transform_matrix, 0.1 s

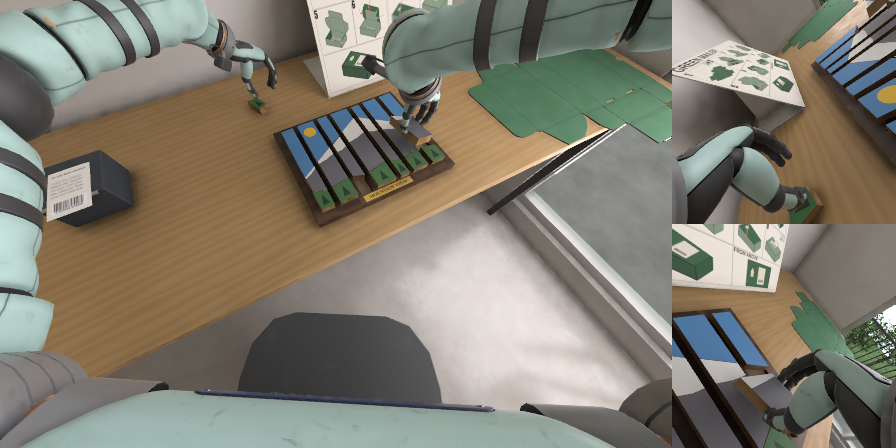R 597 -141 876, -3 5 -100, 63 -78 -5, 29, tips 12 19 104, 20 60 105, 5 61 105. L 720 214 869, -1 0 -100, -77 63 0, 37, tips 13 -14 104, 20 -64 105, 5 -64 105. Base. Camera 193 4 1239, 41 3 -91, 5 -100 -1
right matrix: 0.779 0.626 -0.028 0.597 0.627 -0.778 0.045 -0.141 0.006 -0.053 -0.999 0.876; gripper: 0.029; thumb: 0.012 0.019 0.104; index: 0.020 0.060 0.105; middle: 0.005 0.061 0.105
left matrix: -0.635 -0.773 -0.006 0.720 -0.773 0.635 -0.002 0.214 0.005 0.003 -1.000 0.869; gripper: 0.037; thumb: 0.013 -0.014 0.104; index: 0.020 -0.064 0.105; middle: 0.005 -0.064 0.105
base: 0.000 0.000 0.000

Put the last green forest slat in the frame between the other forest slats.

right matrix: 0.856 0.516 -0.029 0.616 0.517 -0.855 0.049 -0.161 0.000 -0.057 -0.998 0.865; gripper: 0.014; thumb: 0.013 0.033 0.101; index: 0.019 0.053 0.104; middle: 0.005 0.053 0.103
left matrix: -0.598 -0.802 0.001 0.729 -0.802 0.598 0.001 0.240 -0.002 0.000 -1.000 0.849; index: 0.020 -0.065 0.105
